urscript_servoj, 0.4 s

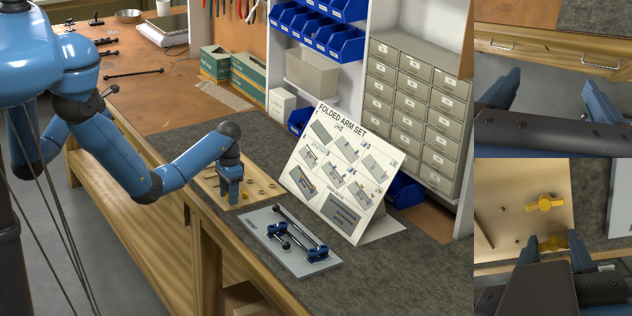R joints -10 23 84 0 -107 14, 565 -132 31, 0 0 -100, -8 -100 0, 45. L joints 29 -12 132 0 -85 146, 419 402 101, 51 29 -81, 0 -94 -33, 94. Torso joints 807. Base. Camera -434 -1686 1192, 48 73 -48, 83 -55 0
servoj([-0.1716, 0.4095, 1.4578, -0.0007, -1.8715, 0.2476]) # right
rq_move(134) # right
servoj([0.5007, -0.2011, 2.3047, -0.0049, -1.4768, 2.5491]) # left
rq_move(0) # left
set_torso([0.807])
set_base([0.000, 0.000, 0.0000])

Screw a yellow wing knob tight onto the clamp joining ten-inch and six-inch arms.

servoj([-0.1266, 0.3971, 1.6442, -0.0312, -1.9614, 0.0225]) # right
rq_move(160) # right
servoj([0.4990, -0.2019, 2.3061, -0.0062, -1.4771, 2.5503]) # left
set_base([0.000, 0.000, 0.0001])
